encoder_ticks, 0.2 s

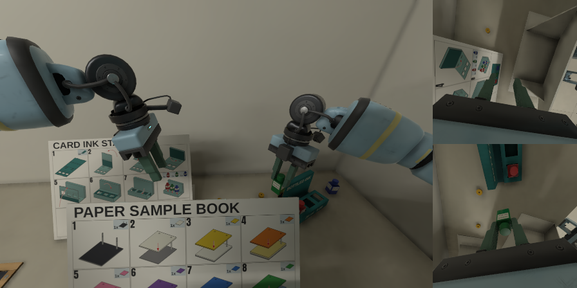R joints 117 40 -80 87 -79 98 -73, 537 -211 176, -9 15 -98, -85 -53 0, 29. L joints 142 33 -102 95 -60 82 -31, 500 117 256, 0 -21 -98, -100 1 -1, 38. Torso joints 428. Base. Head -3 30. Camera 192 -5 502, 86 -4 -51, -5 -100 0
3377,2505,1134,3040,1154,3167,1216,29,3669,2427,887,3125,1360,2979,1691,38,428,0,0,2048,2014,2394

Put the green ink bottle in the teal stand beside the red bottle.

3372,2564,1142,3001,1144,3186,1147,23,3669,2427,887,3126,1360,2979,1692,38,428,0,0,2048,2014,2394
